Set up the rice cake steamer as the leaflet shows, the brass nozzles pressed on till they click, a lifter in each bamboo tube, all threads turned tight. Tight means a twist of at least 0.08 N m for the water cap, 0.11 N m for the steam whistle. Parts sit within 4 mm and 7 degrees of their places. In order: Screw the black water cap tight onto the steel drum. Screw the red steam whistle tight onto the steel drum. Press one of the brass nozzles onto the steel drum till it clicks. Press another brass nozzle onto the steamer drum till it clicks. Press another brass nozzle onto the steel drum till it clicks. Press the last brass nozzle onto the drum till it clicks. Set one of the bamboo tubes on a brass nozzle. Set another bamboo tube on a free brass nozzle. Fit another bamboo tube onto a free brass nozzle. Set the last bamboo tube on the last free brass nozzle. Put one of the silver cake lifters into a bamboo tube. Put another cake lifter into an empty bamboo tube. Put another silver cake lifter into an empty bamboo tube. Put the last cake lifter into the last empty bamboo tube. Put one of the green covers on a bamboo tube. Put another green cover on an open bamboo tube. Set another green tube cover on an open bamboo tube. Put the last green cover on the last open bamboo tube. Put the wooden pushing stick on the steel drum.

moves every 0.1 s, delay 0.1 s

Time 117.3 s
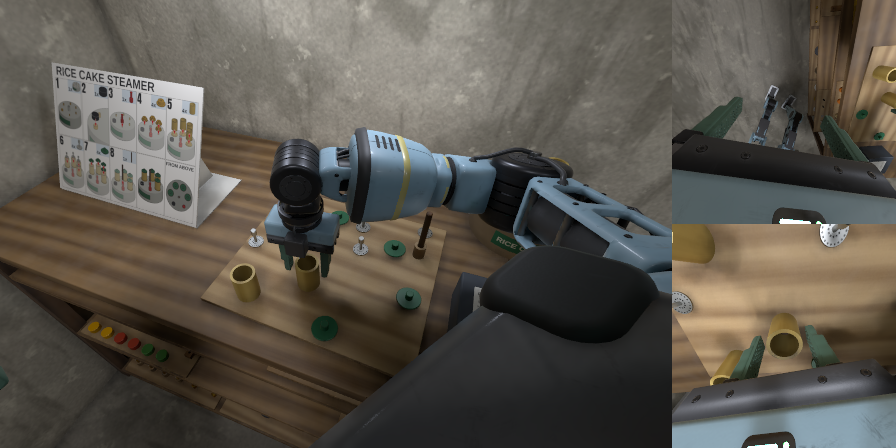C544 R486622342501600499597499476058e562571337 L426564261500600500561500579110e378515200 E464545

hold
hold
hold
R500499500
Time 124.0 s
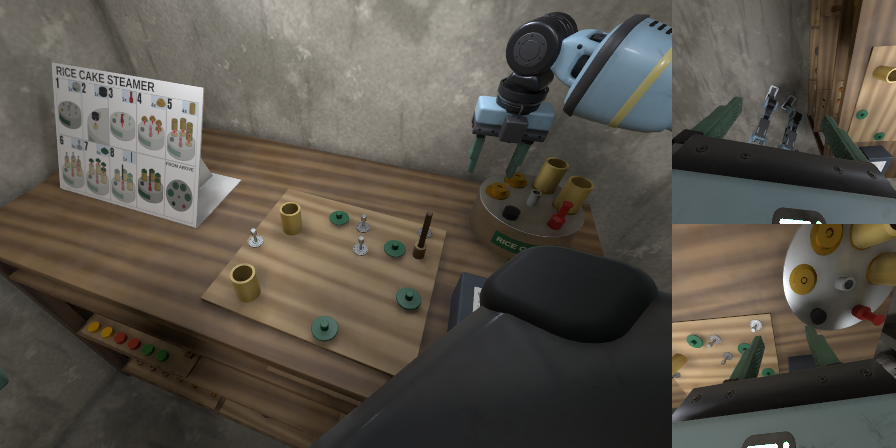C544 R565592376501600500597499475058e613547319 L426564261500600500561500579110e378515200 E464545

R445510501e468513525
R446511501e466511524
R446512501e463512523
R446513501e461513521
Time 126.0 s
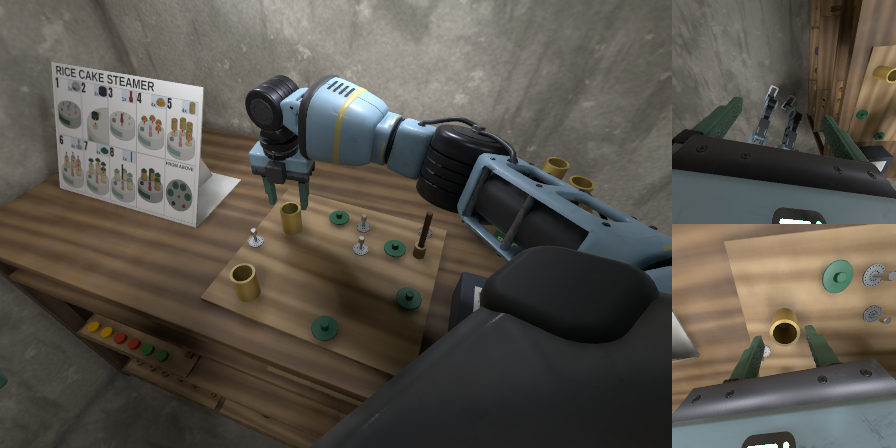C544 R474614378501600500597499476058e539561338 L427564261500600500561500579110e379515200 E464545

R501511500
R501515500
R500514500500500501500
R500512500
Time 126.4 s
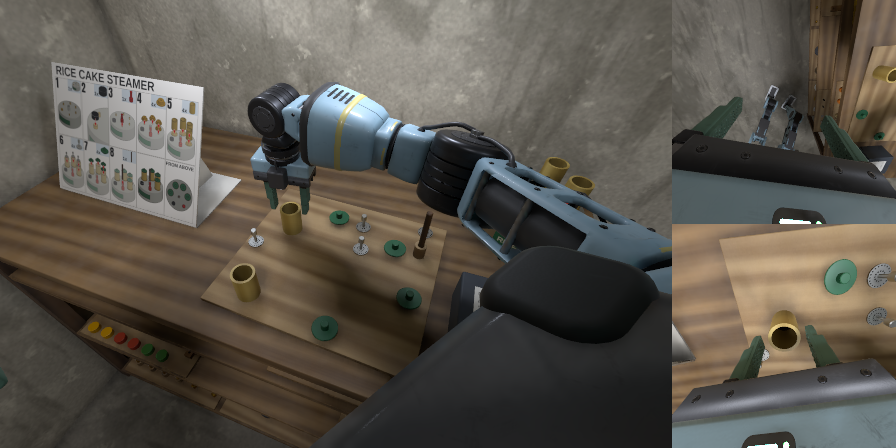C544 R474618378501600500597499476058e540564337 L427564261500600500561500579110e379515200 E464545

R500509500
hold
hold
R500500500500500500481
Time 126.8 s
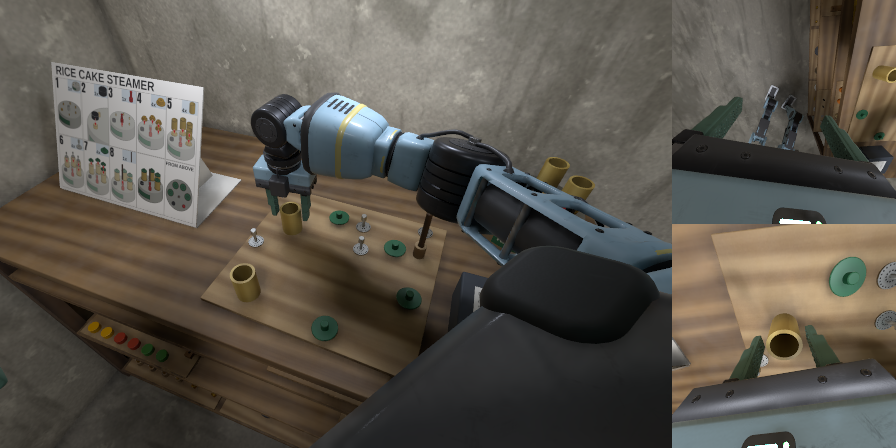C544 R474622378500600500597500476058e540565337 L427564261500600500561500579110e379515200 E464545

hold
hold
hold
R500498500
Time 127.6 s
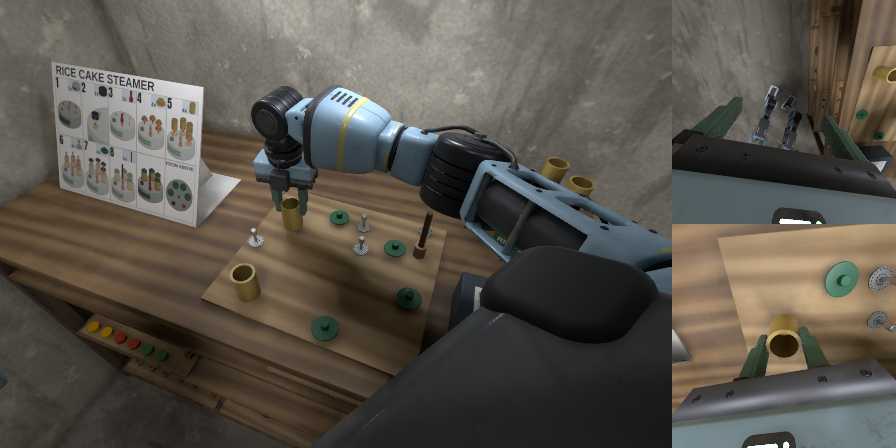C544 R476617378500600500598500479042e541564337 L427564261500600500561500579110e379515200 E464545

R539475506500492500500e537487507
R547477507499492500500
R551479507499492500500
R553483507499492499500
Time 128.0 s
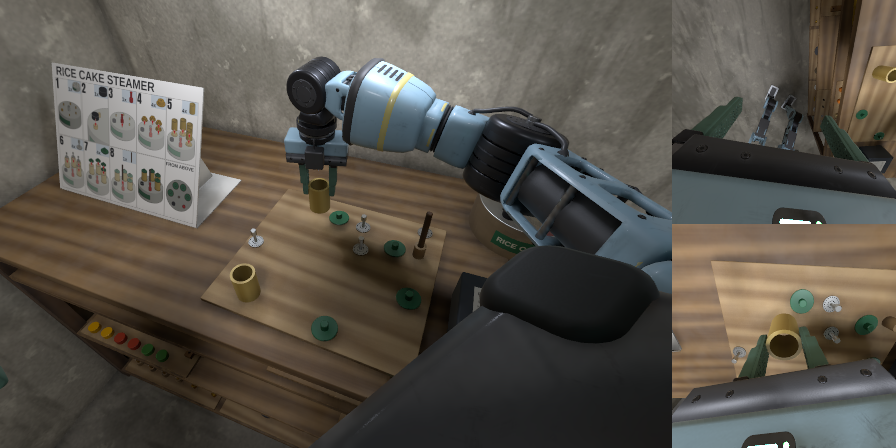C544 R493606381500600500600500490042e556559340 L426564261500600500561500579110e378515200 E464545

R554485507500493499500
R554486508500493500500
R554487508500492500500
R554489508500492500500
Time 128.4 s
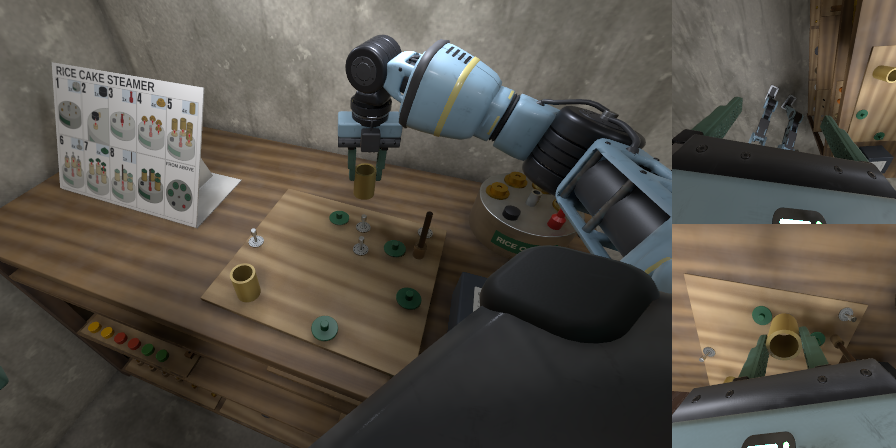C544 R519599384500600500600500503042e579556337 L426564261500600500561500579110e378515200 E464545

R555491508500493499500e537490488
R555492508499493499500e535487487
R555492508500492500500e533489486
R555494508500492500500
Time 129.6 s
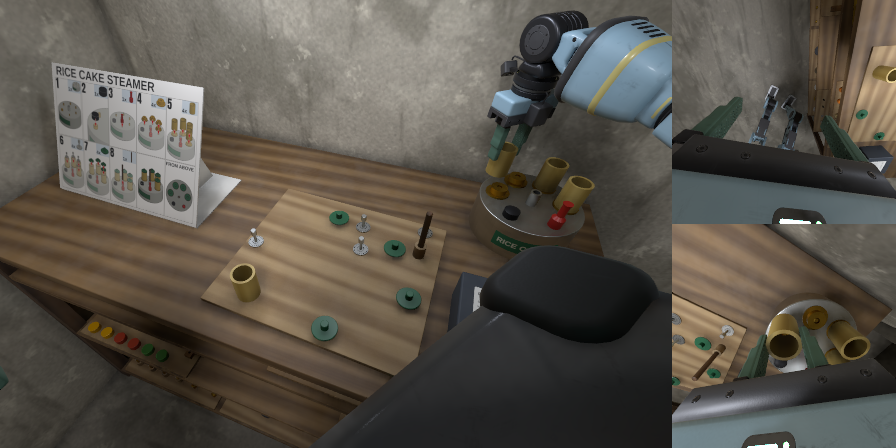C544 R588594395500600499593500536042e610547322 L426564261500600500561500579110e378515200 E464545

R530504505500494500500
R519503503501495500500
R509501501
R503500500
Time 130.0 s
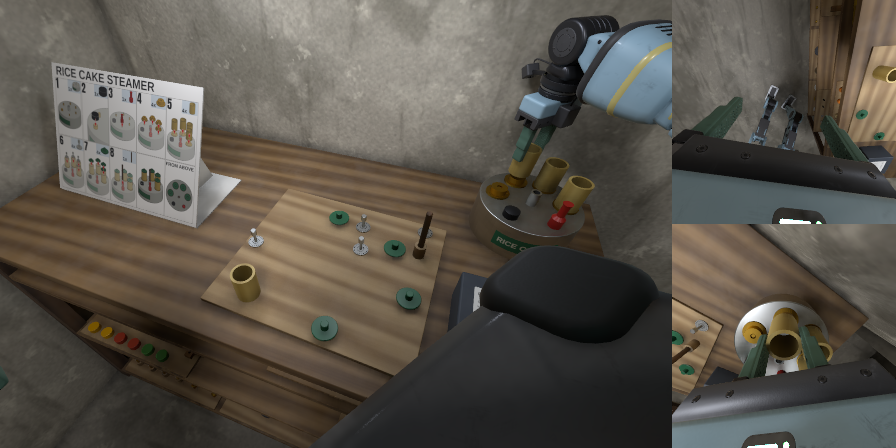C544 R599596396500600500590500543042e612547321 L426564261500600500561500579110e378515200 E464545

hold
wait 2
R499504501
R499508501
R499509500
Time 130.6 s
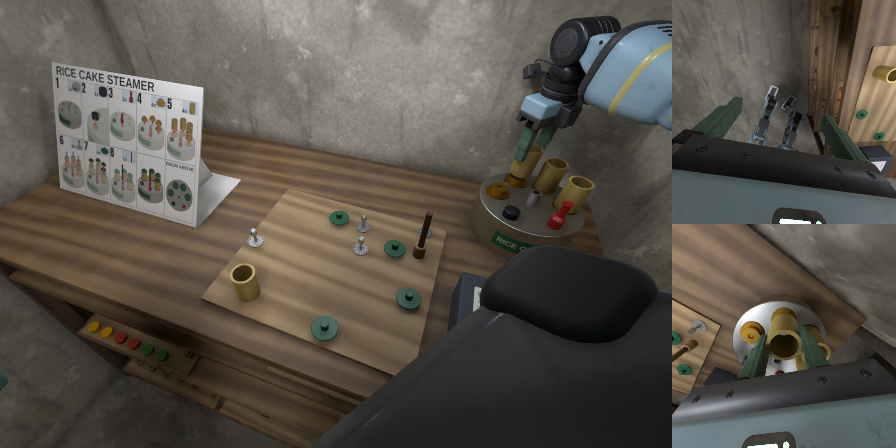C544 R599597397500600500590500543042e612547321 L426564261500600500561500579110e378515200 E464545

R500509500
R500509500
R500509500
hold
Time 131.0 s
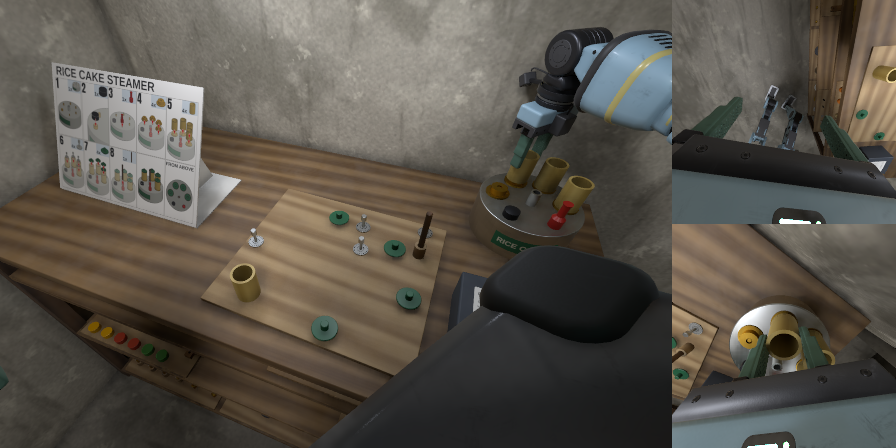C544 R599601397500600500590500543042e612548321 L426564261500600500561500579110e378515200 E464545

R500502500
hold
hold
R500501500499500500510
hold
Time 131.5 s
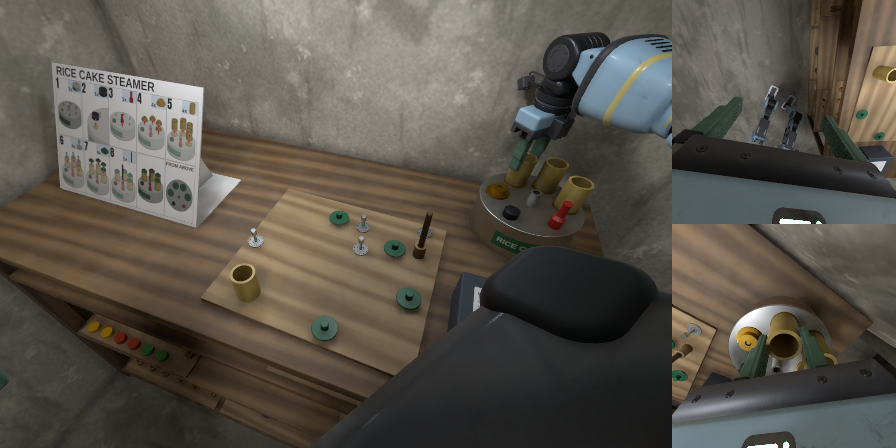C544 R599602397500600499590500543047e611548321 L426564261500600500561500579110e379515200 E464545

R500500500500500500500
hold
R500495500
R500488500500502500500
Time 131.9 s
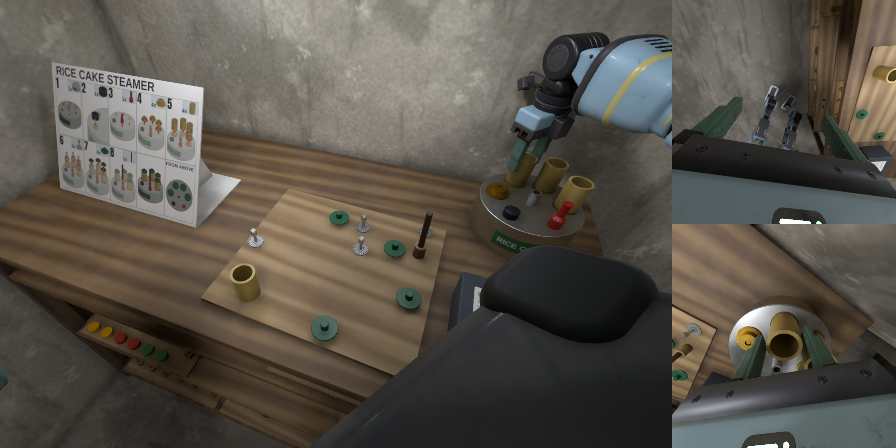C544 R599602397500600499590500543052e611548321 L426564261500600500561500579110e378515200 E464545

R498481499500504500500
R493476497500505500500
R484477493500506500500
R471481487500506500500
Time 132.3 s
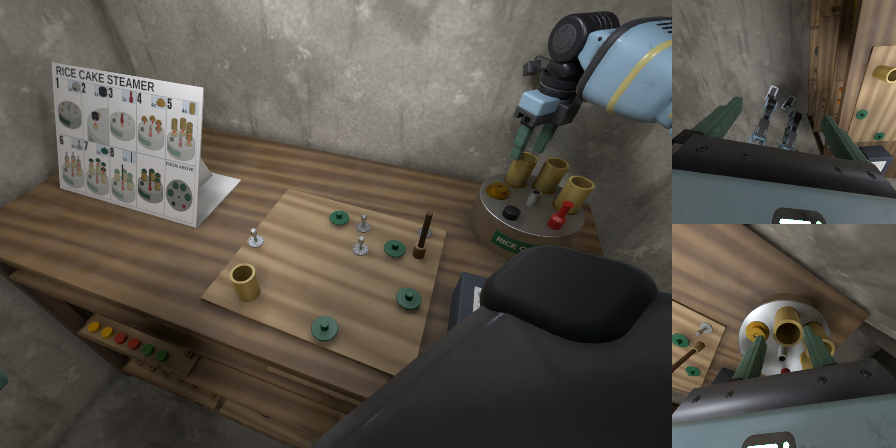C544 R596592395500600499593500537052e612546320 L426564261500600500561500579110e378515200 E464545

R460487483500506500506
R453494480500506500500
R450499478500506500500
R449502478499506500500e496499504
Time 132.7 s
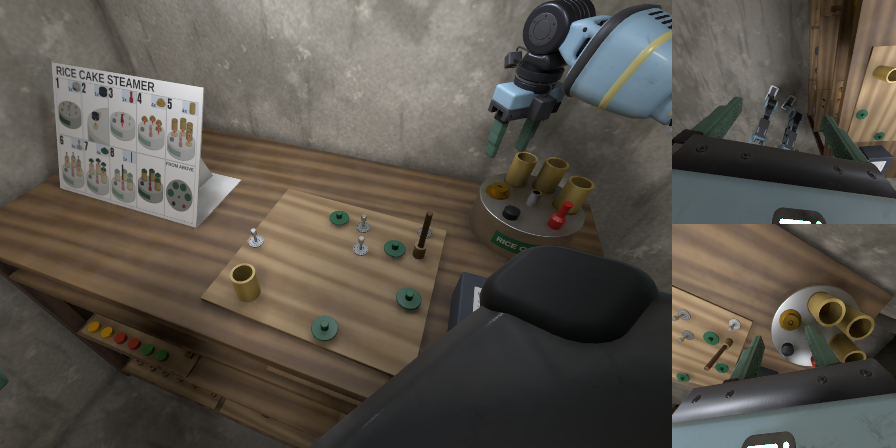C544 R577589387501600500596499528058e613546320 L426564261500600500561500579110e379515200 E464545

R448504478499506501500
R448505479500506501500
R449507478500506500500
R449508478500507500500
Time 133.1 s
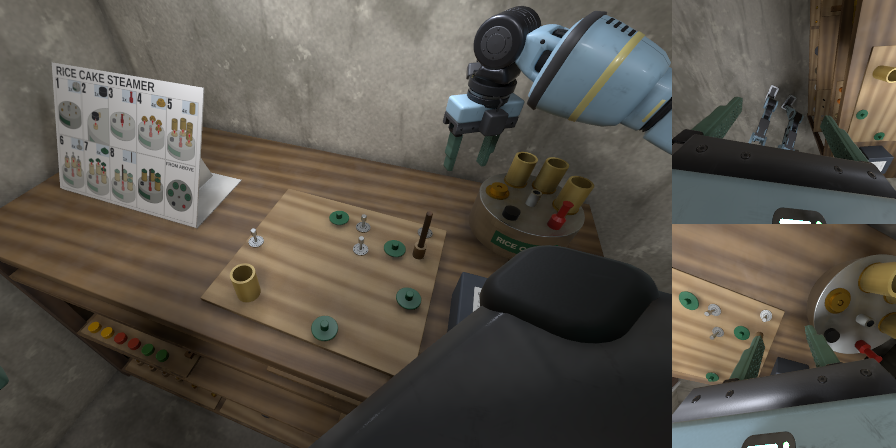C544 R557591379501600500598499520058e610547322 L426564261500600500561500579110e378515200 E464545

R449509479499507501500
R450509479499506501500
R450510479500506500500
R450510479500506500500e472508515
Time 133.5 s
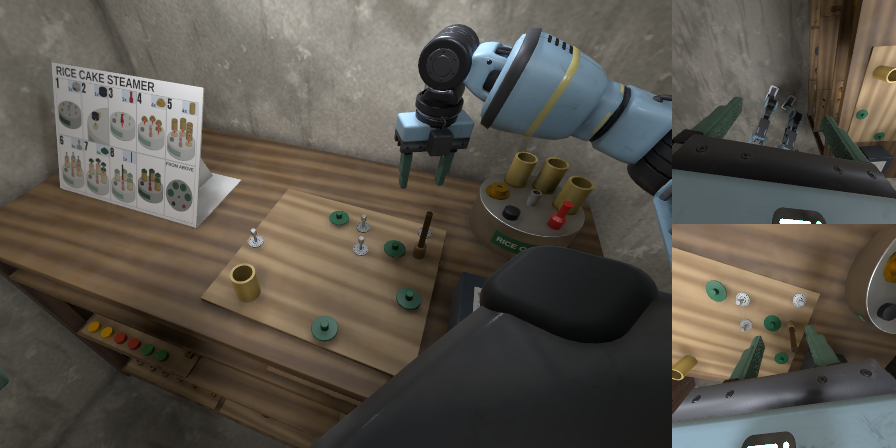C544 R535594369501600499599499511058e601551328 L426564261500600500561500579110e378515200 E464545

R450511479500506501500
R450511479500506501500
R450512478500506500500
R450512479500506500500
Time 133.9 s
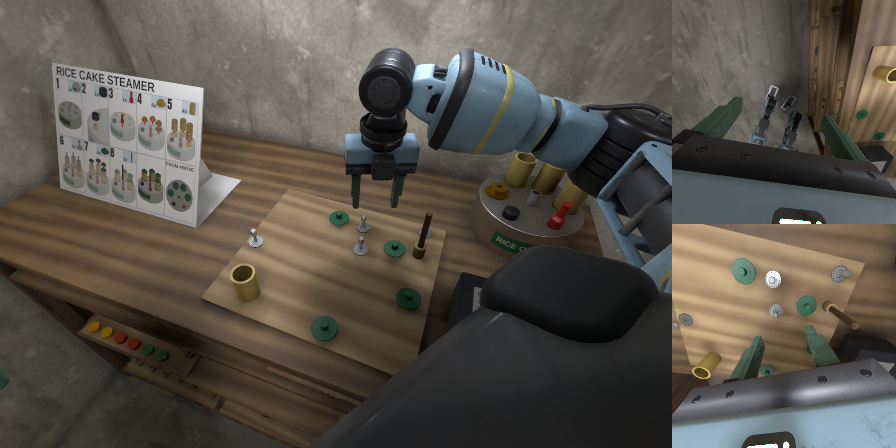C544 R511600359501600500600499501058e583557336 L426564261500600500561500579110e378515200 E464545

R450512479500506500500
R450512479500506500500e457508508
R450513479500506501500
R451513479500506501500
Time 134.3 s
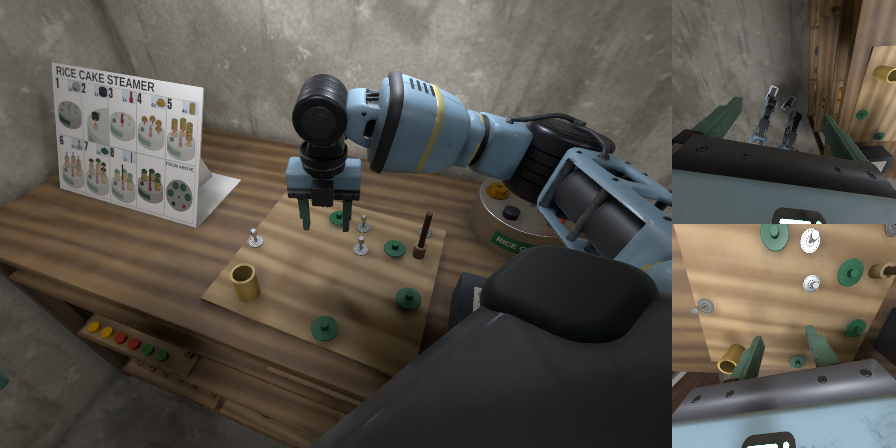C544 R492604351501600500600499493058e569560339 L426564261500600500561500579110e379515200 E464545

R451513479500506500500
R450513479500506500500
R453513480500506500500
R459512483500506501500
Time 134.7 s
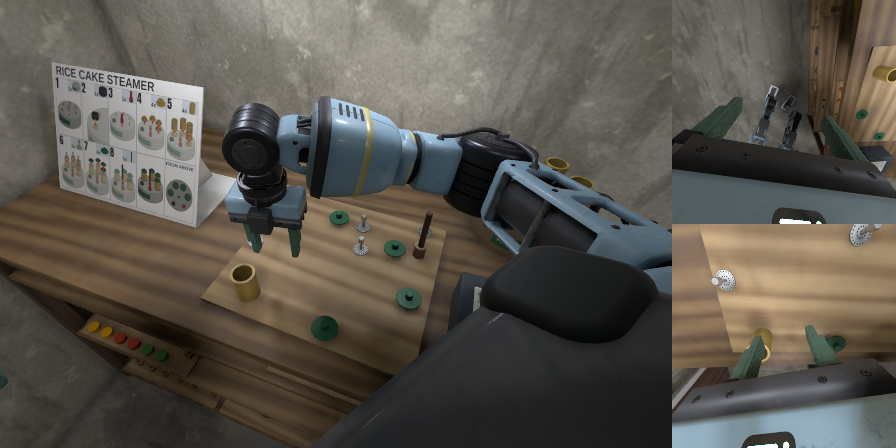C544 R468611340501600499598498482058e544565337 L426564261500600500561500579110e379515200 E464545

R469509487500506501500e471502493
R479506491500504501500
R487503495500502500500
R495503498500501500500
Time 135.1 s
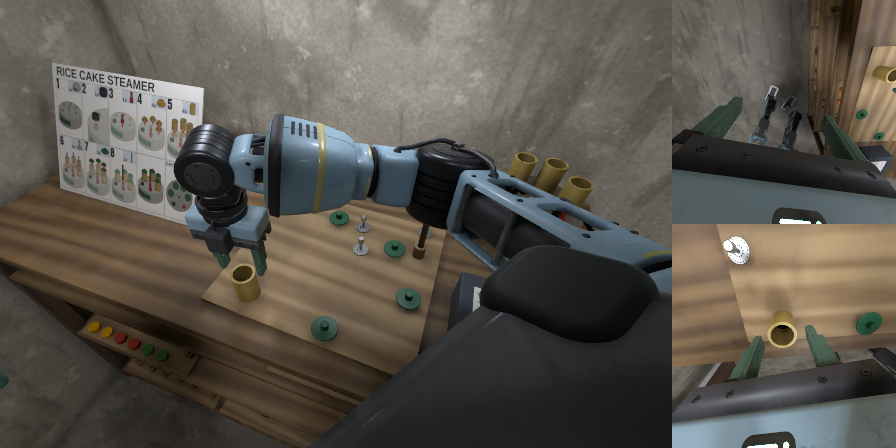C544 R458614336501600499597499476058e534567335 L426564261500600500561500579110e378515200 E464545

hold
hold
hold
R500505500
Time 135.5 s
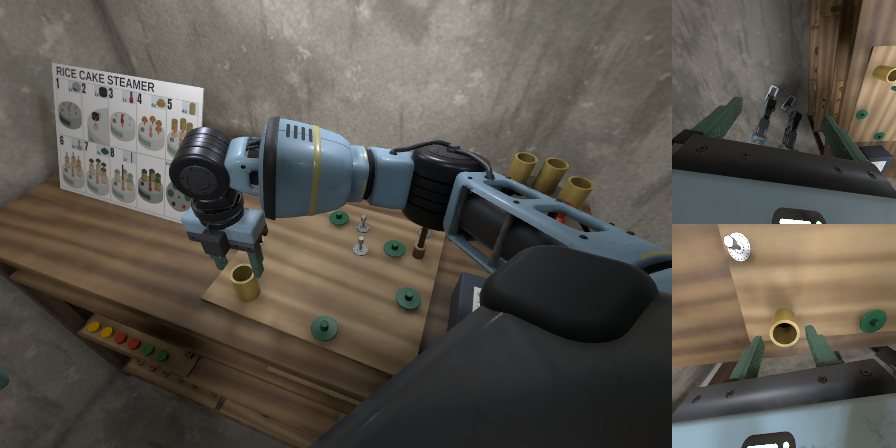C544 R457614336501600500597499476058e534567335 L426564261500600500561500579110e378515200 E464545

R501510499
R501514499
R500515500
R500512500
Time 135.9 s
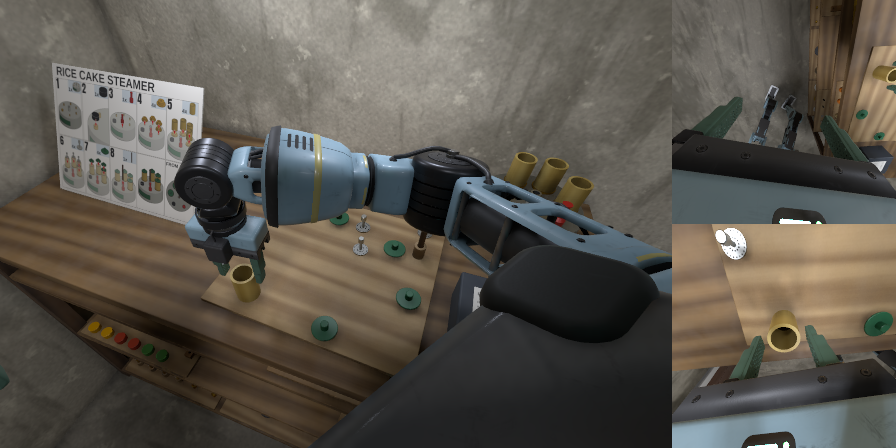C544 R458620336501600499597499476058e534569334 L426564261500600500561500579110e378515200 E464545

R500508500
R500504500
hold
hold
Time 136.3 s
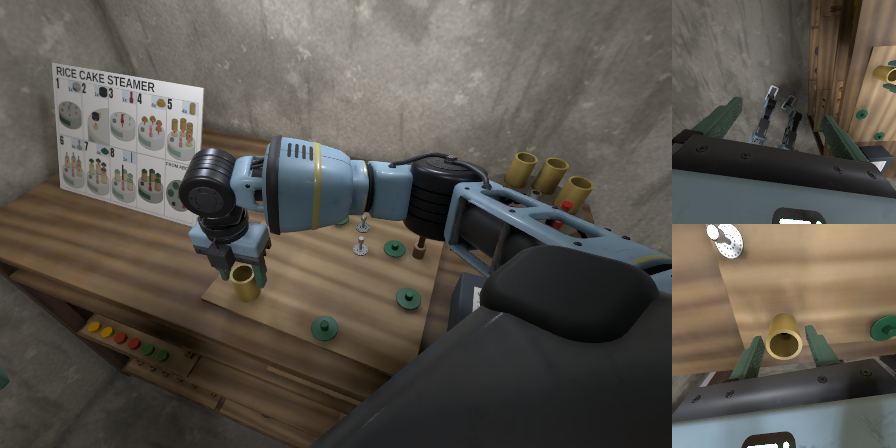C544 R458622336501600500597499476058e535571334 L426564261500600500561500579110e378515200 E464545

R500500500500500500481
hold
hold
hold
R500496500
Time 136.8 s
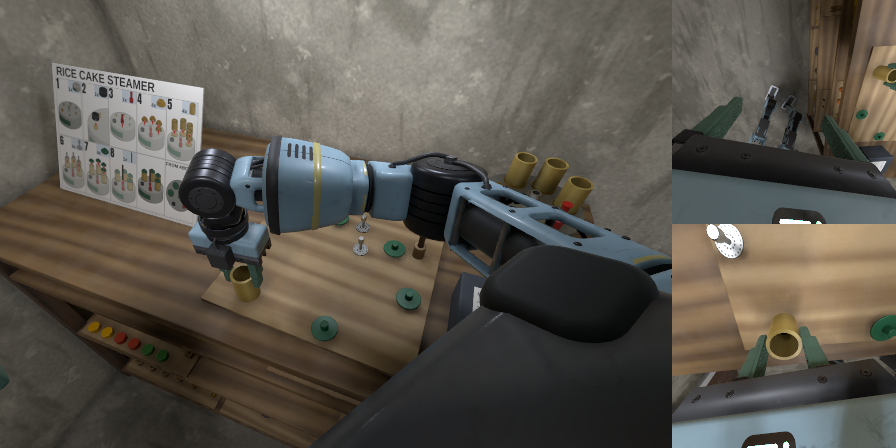C544 R458622336501600500597499476043e535571334 L426564261500600500561500579110e378515200 E464545

R500488500500500500495
R504478502
R512470505
R522467509
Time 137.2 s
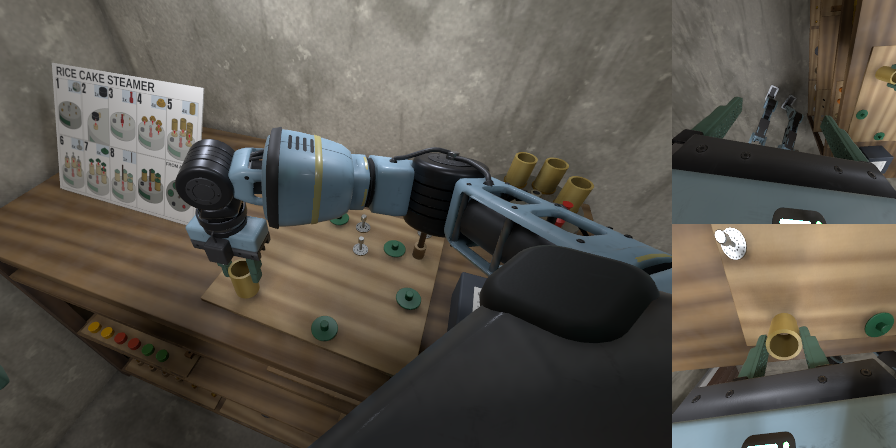C544 R459615336501600500597499476043e537567335 L426564261500600500561500579110e379515200 E464545

R532466512e529483511
R539469515e536483510
R543473517e540484508
R545478518e544479506
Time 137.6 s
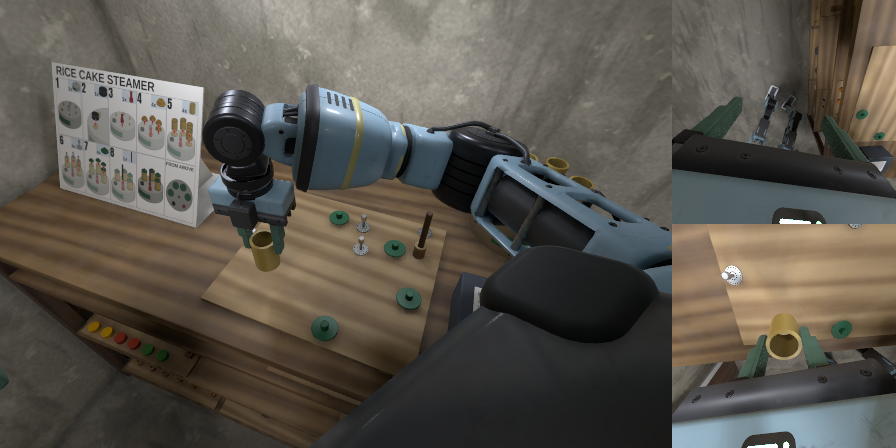C544 R471603341500600500597500476043e547562339 L426564261500600500561500579110e379515200 E464545

R547482518e545481503
R548483519e545486499
R549486519e544491496
R548488519e543492493
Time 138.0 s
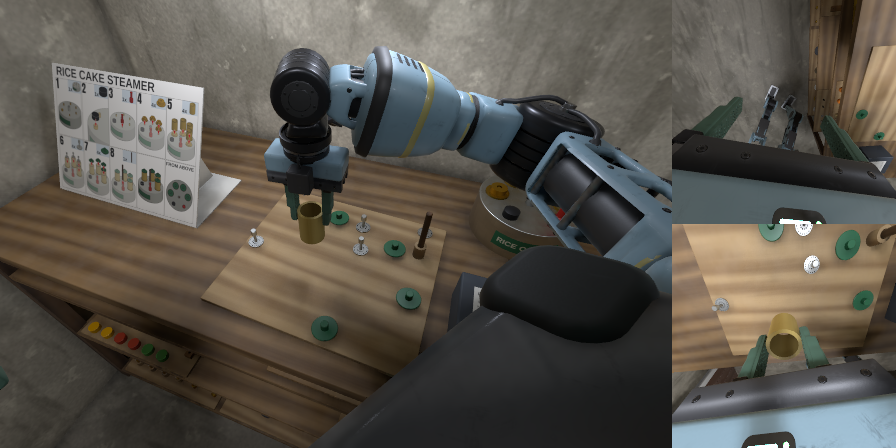C544 R491594349500600499597500476043e566555340 L426564261500600500561500579110e378515200 E464545

R548490519
R549491519
R550493519
R550495520
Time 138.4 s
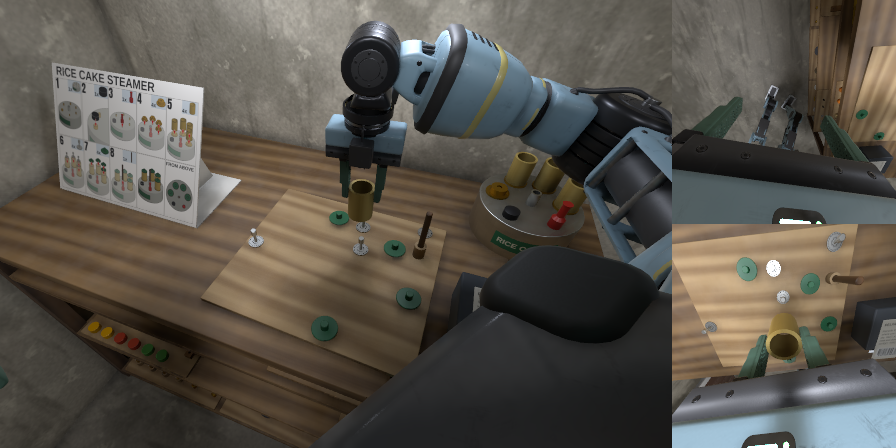C544 R512589357500600499597500476043e584551336 L426564261500600500561500579110e378515200 E464545

R549496520
R549498519
R549499520
R550501520
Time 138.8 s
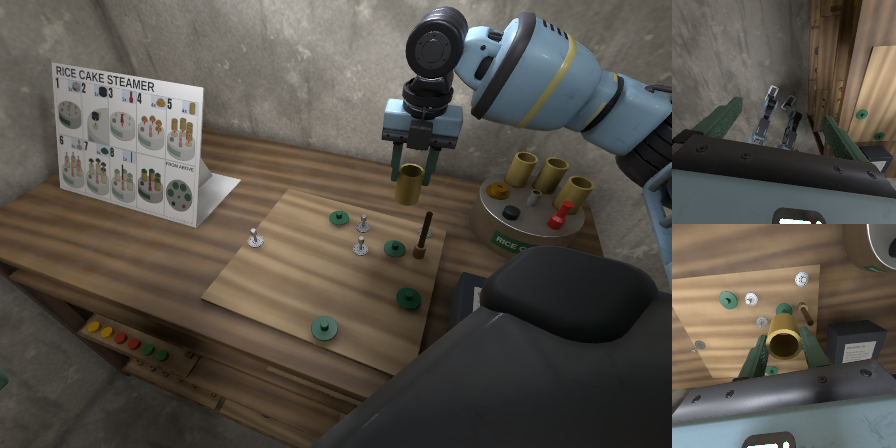C544 R536587367500600499597500476043e603548327 L426564261500600500561500579110e378515200 E464545

R550502520
R550504520
R549506520
R549508519
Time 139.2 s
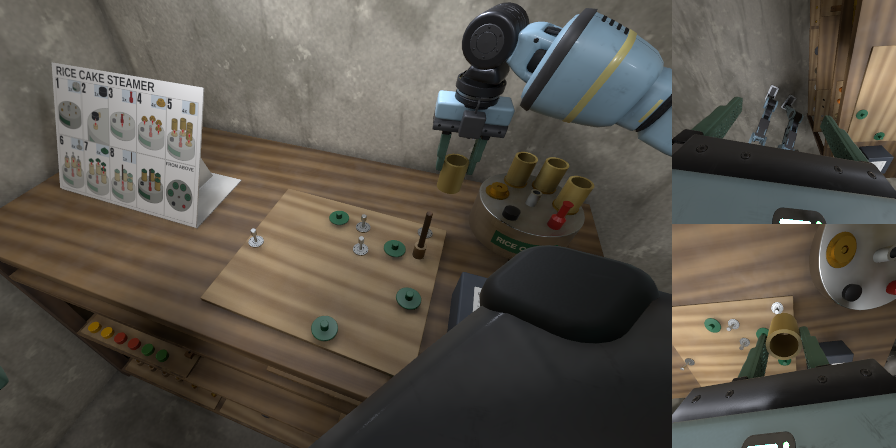C544 R555588375500600499597500476043e610547322 L426564261500600500561500579110e378515200 E464545

R548510519
R545511518
R539511516
R530510512
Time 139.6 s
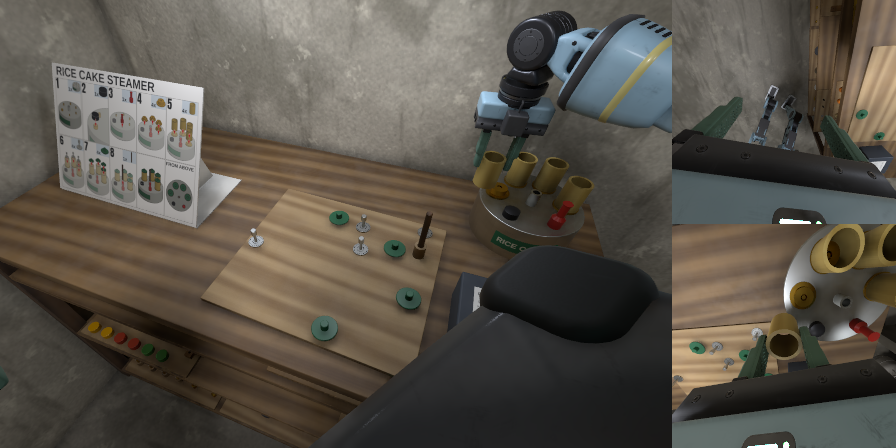C544 R578593384500600499597500476043e616545317 L426564261500600500561500579110e378515200 E464545

R520508508
R511505504
R504501502
hold
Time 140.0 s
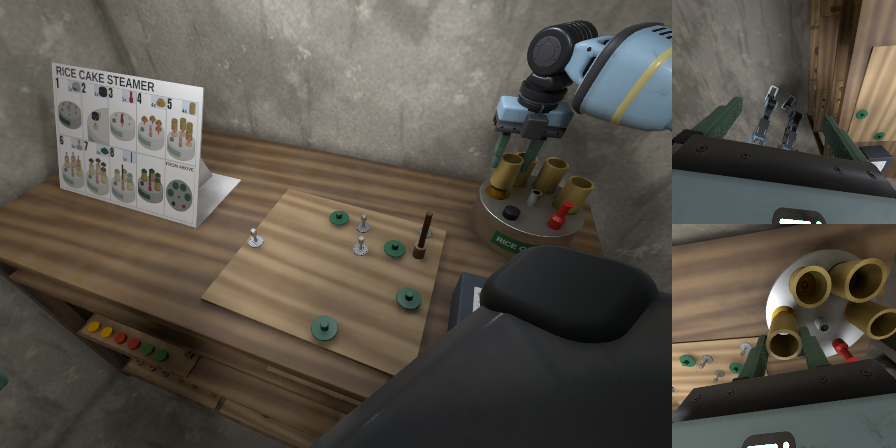C544 R586596387500600499597500476043e616545316 L426564261500600500561500579110e378515200 E464545

hold
hold
hold
R500504500
R500508500501501500500
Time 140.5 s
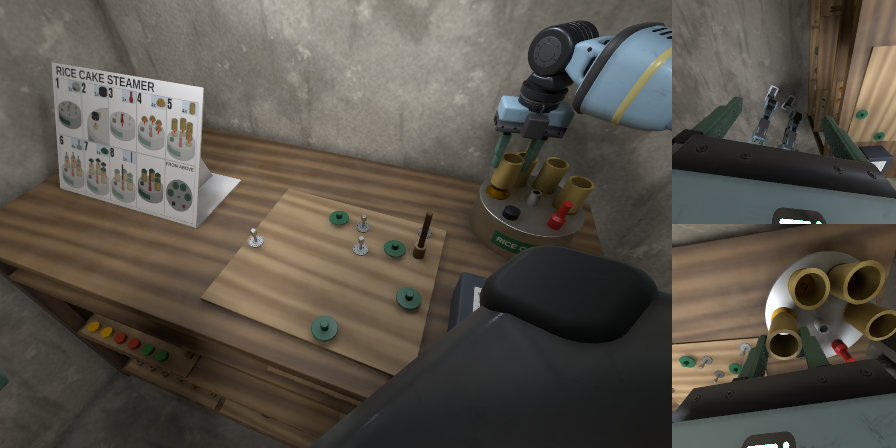C544 R586597387500600499597500476043e616545316 L426564261500600500561500579110e378515200 E464545

R500510500
R500509500500500500500
R500509500
R500509500
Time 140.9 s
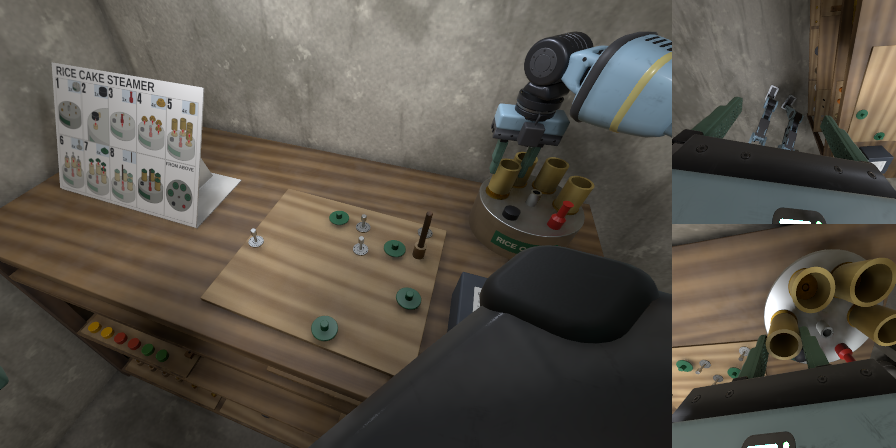C544 R586601387500600500597500475043e617546316 L426564261500600500561500579110e378515200 E464545

hold
R500502500
hold
hold
R500501500500500500510
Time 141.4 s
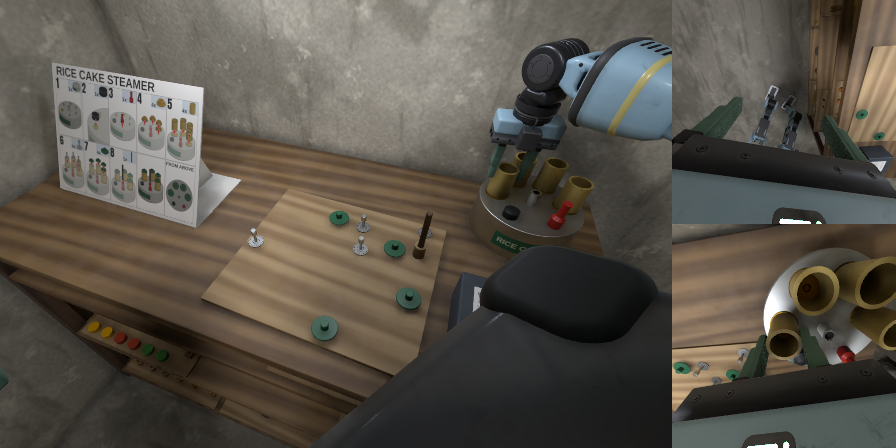C544 R586602387500600500597500475043e617546316 L426564261500600500561500579110e379515200 E464545

R500501500500500500509
hold
hold
R500495500
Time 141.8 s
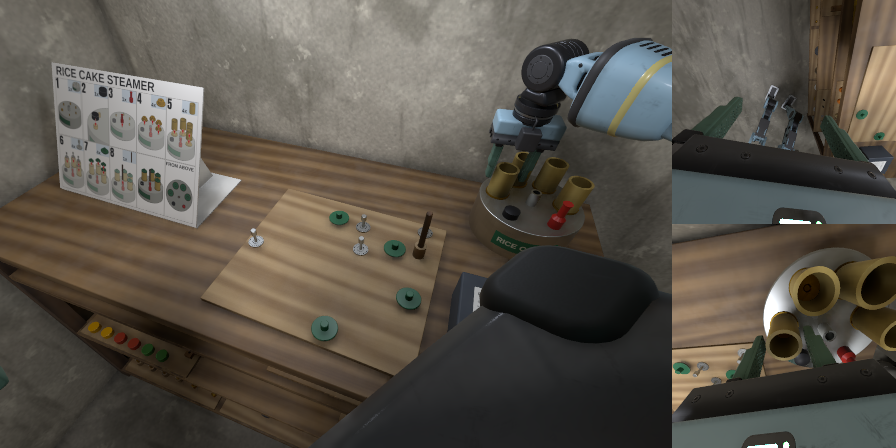C544 R586602387500600500597500475053e616546316 L426564261500600500561500579110e378515200 E464545

R500488500
R499481499
R496475498
R489476497
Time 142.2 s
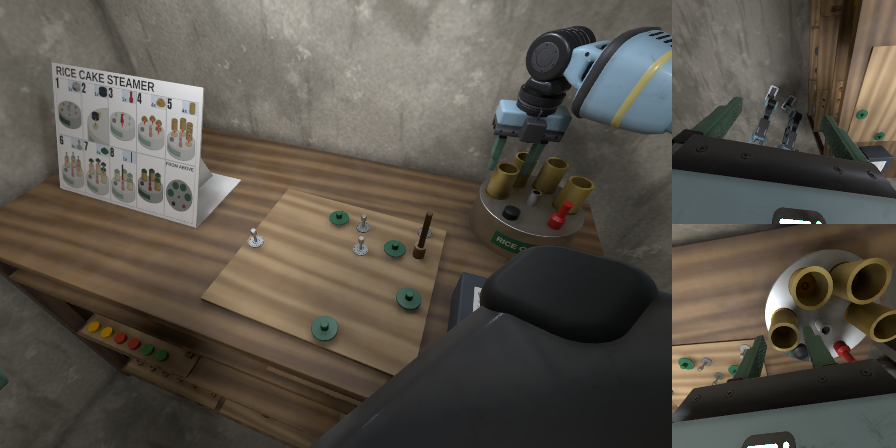C544 R586596387500600500597500475052e617545316 L426564261500600500561500579110e378515200 E464545

R481484494
R472496490500500500476
R463508488
R459519487
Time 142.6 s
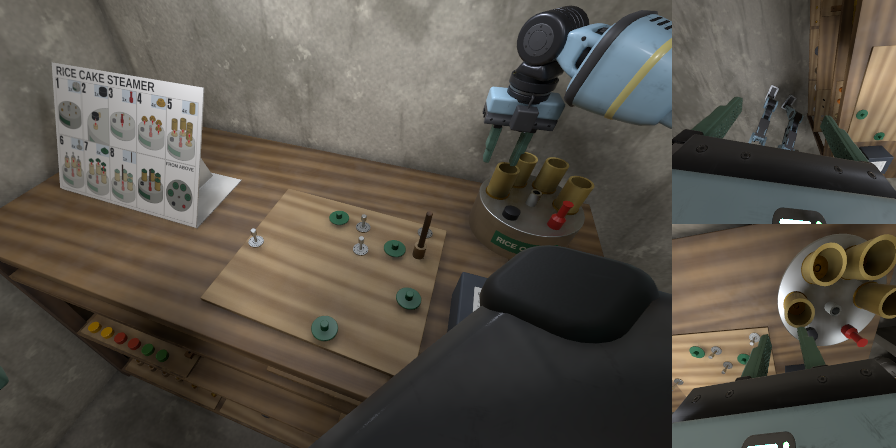C544 R576591383500600500597500475030e615545317 L426564261500600500561500579110e378515200 E464545

R459528486e492505508
R461534487
R464537488
R470538489
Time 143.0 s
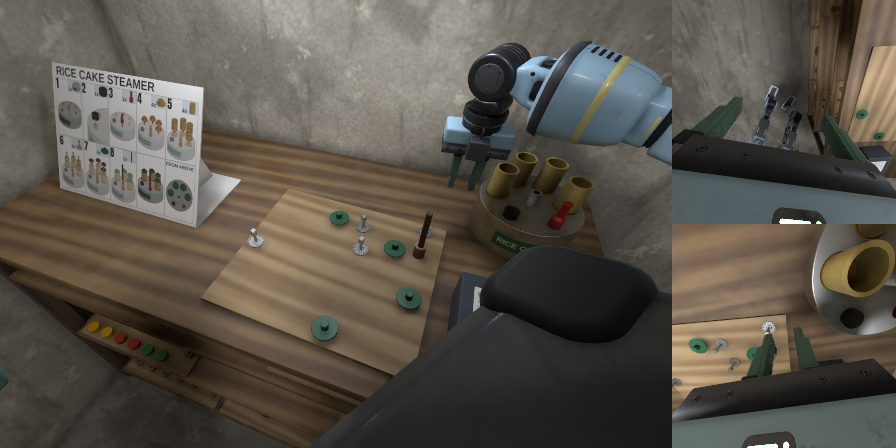C544 R557606377501600500597499475028e610549322 L426564261500600500561500579110e379515200 E464545

R476535492
R483528495
R489520496
R494511498500499500500
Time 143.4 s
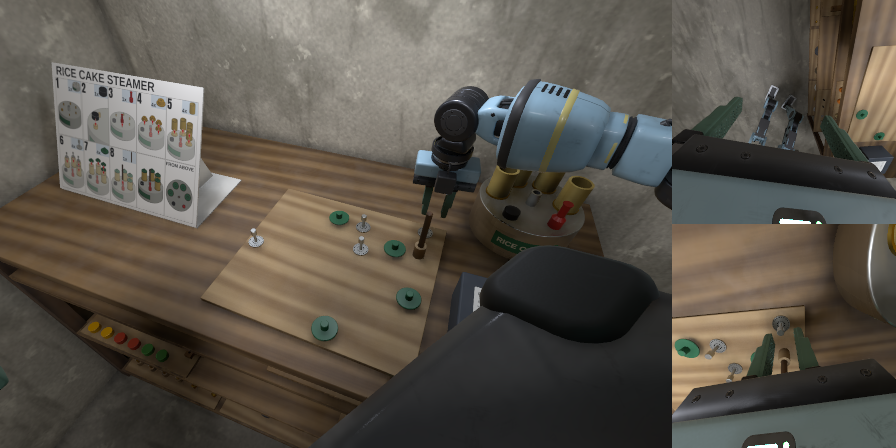C544 R549617374501600500597499475028e607553324 L426564261500600500561500579110e379515200 E464545

R498505499
R500501500500500500500
hold
hold
R500503501
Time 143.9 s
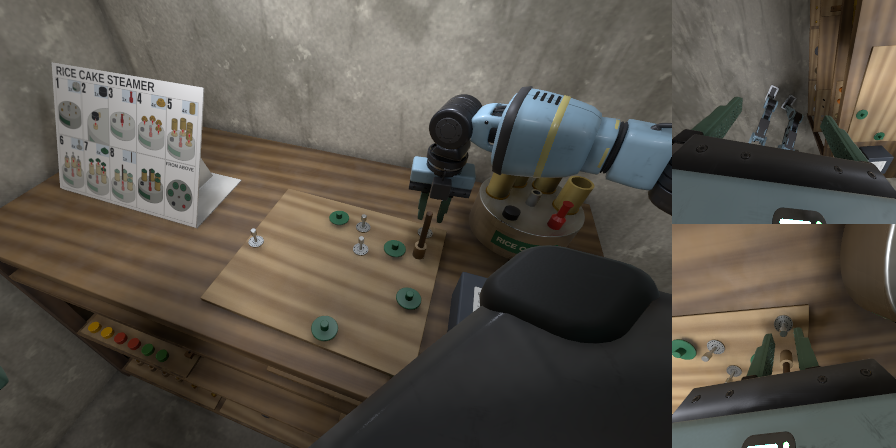C544 R548620374501600500597499476028e606554324 L426564261500600500561500579110e378515200 E464545

R500506501
R499509501
R499509500
R500507500
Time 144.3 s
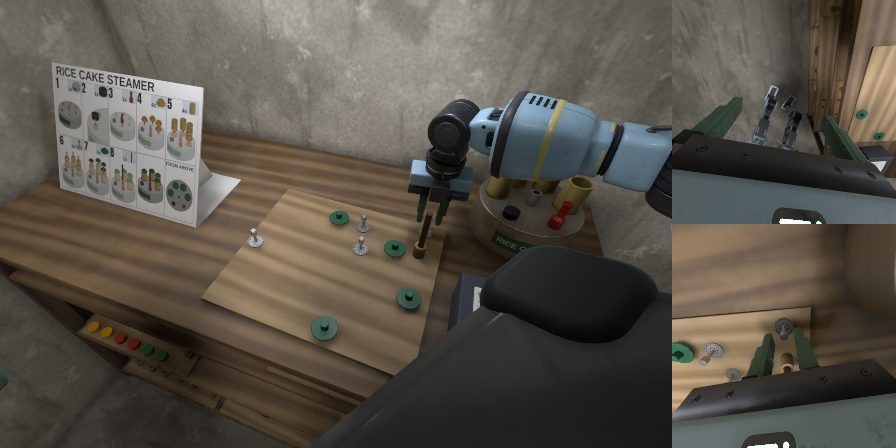C544 R548622374501600500597499476028e606555325 L426564261500600500561500579110e378515200 E464545

R500505500
hold
R500501500
R500500500500500500481
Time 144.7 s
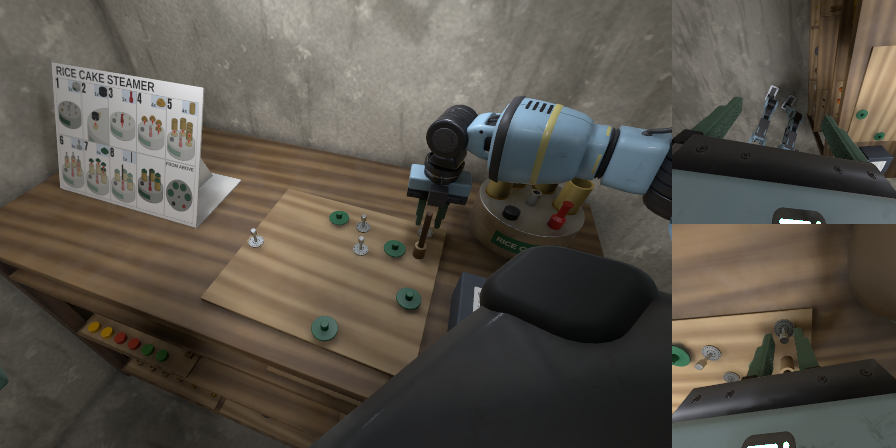C544 R548624374501600500597499476028e605555325 L426564261500600500561500579110e378515200 E464545

hold
hold
hold
R500499500500500500497
R500492500
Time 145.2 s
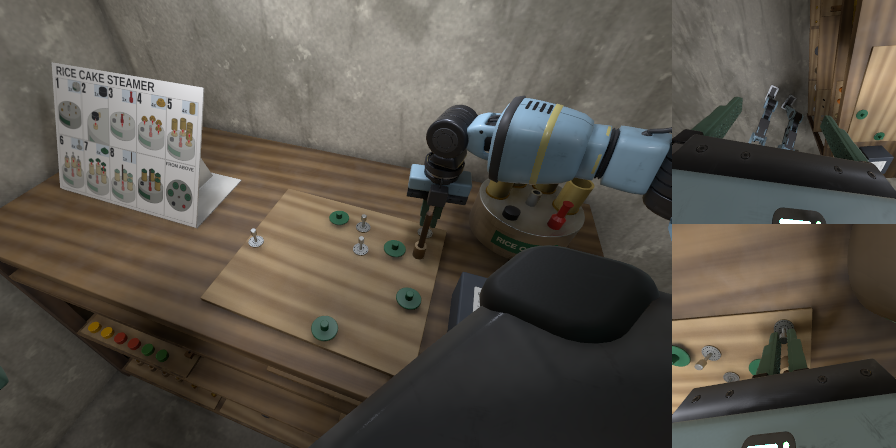C544 R548624374501600500597499476011e605555325 L426564261500600500561500579110e379515200 E464545

R501484500
R503473501
R506464502
R513457503
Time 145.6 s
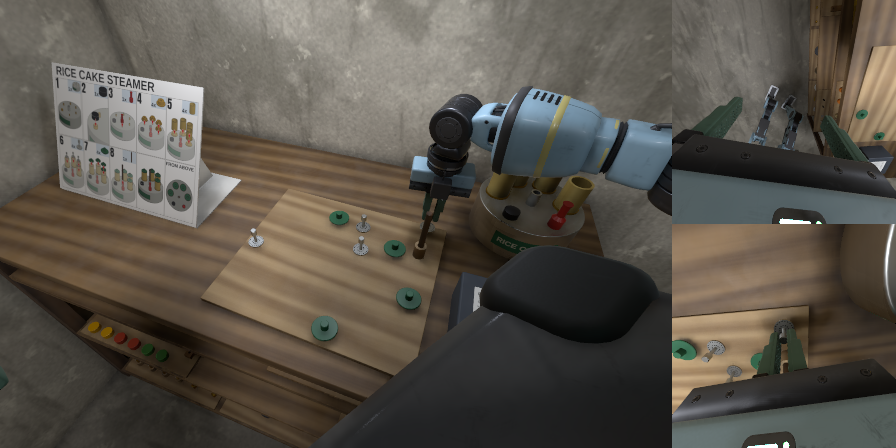C544 R549618374501600500597499476011e606554324 L426564261500600500561500579110e379515200 E464545

R520455505
R527457507
R533461508
R538466510
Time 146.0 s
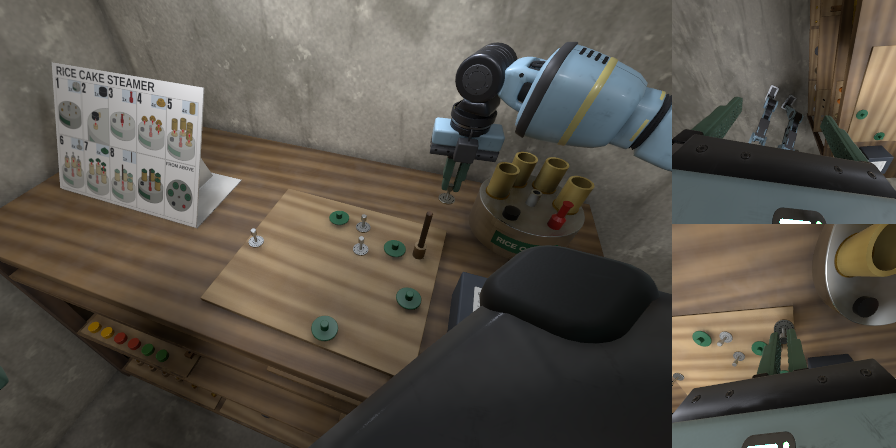C544 R557599377501600500597499476011e610548322 L426564261500600500561500579110e379515200 E464545

R542470511
R545476512
R547481512
R548487513
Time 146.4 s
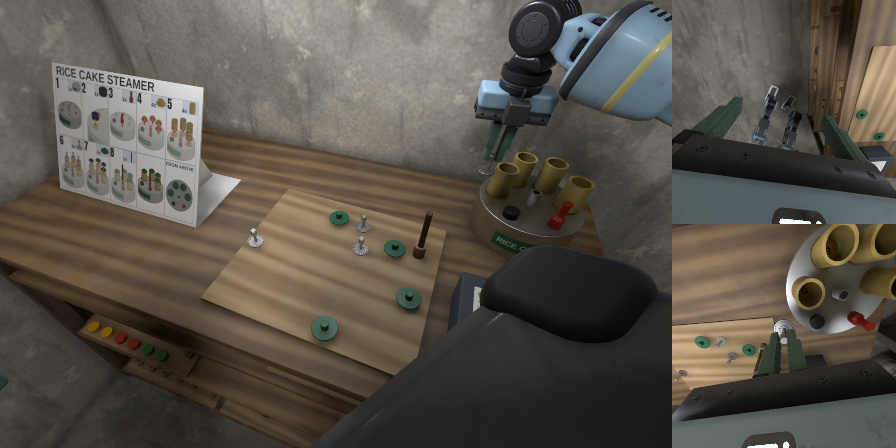C544 R577585382500600499597500476011e616544316 L426564261500600500561500579110e379515200 E464545

R550491513
R551498513
R549503513
R542508512
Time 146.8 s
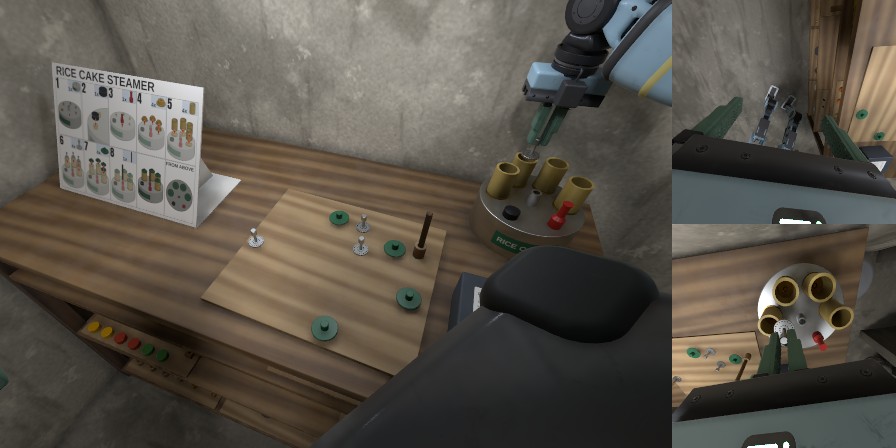C544 R596582387500600499597500476011e618543315 L426564261500600500561500579110e379515200 E464545

R535510510
R524510507
R515507504
R507504502
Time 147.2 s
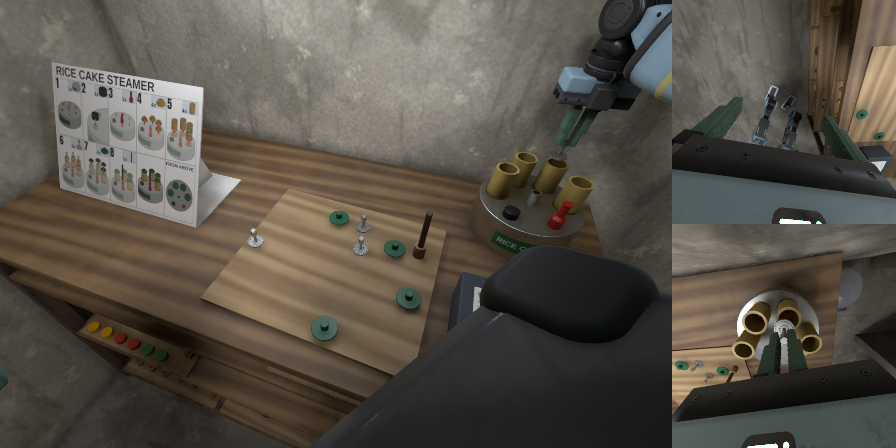C544 R612586391500600499597500476011e617543315 L426564261500600500561500579110e378515200 E464545

hold
hold
hold
hold
R500504500500501500500
